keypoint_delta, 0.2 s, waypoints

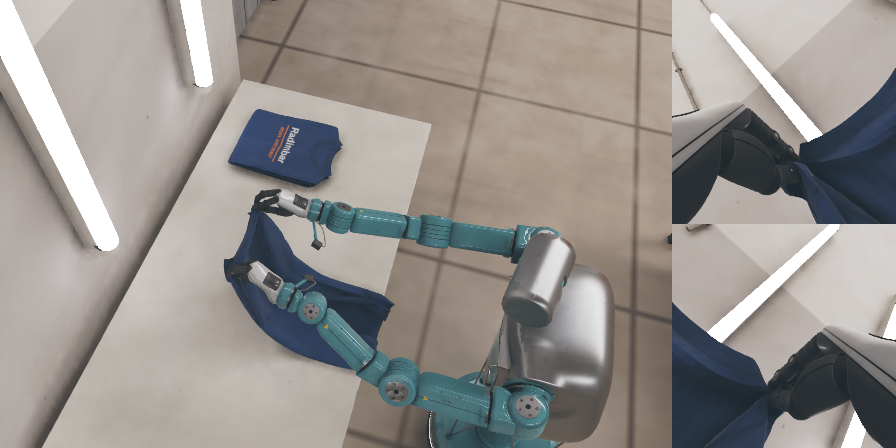R -152 1373 991, -88 44 17, -43 -90 9, 0, tips 13 37 124, 22 48 125, 6 51 126. L -202 1375 786, -83 45 32, 42 89 -16, 0, tips 15 -36 125, 22 -49 125, 3 -46 124. Base. Camera 1726, 3 83 56, 100 -4 0

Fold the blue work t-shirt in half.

R523501491505507499503508499t507537480i496474486m499487492 L520500493503506500502507500t506461480i496526485m503511493 B500500500
